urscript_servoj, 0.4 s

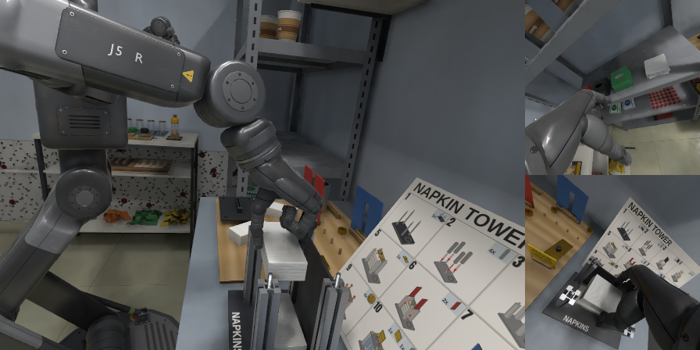R joints 71 122 -82 120 80 -47 26, 250 -555 183, -7 3 -100, 93 -35 -8, 31, tips 15 14 125, 15 77 125, 6 45 62, -10 43 56, -22 42 51. L joints -7 89 50 116 92 -95 25, 338 426 400, 0 0 -100, -100 0 0, 96, tips 15 12 123, 21 -106 124, 4 -106 125, -13 -107 122, -28 -104 102. Torso joints 336. Base. Camera 39 -859 399, 46 83 -30, 88 -46 9
servoj([1.2388, 2.1267, -1.4348, 2.1002, 1.4046, -0.8123, 0.4528]) # right
rq_move(171) # right
set_thumb([0.015, 0.014, 0.125]) # right
set_index([0.015, 0.077, 0.125]) # right
set_middle([0.006, 0.045, 0.062]) # right
set_ring([-0.010, 0.043, 0.056]) # right
set_little([-0.022, 0.042, 0.051]) # right
servoj([-0.1197, 1.5526, 0.8725, 2.0251, 1.5982, -1.6611, 0.4419]) # left
rq_move(0) # left
set_thumb([0.015, 0.012, 0.123]) # left
set_index([0.021, -0.106, 0.124]) # left
set_middle([0.004, -0.106, 0.125]) # left
set_ring([-0.013, -0.107, 0.122]) # left
set_little([-0.028, -0.104, 0.102]) # left
set_torso([0.336])
set_base([0.000, 0.000, 0.0000])

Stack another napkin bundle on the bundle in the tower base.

servoj([1.2398, 2.0433, -1.6829, 2.0588, 1.1660, -0.6169, 0.6058]) # right
rq_move(212) # right
set_thumb([0.016, 0.025, 0.124]) # right
set_index([0.016, 0.067, 0.124]) # right
set_ring([-0.011, 0.042, 0.056]) # right
set_little([-0.021, 0.042, 0.051]) # right
set_base([0.000, 0.000, -0.0002])
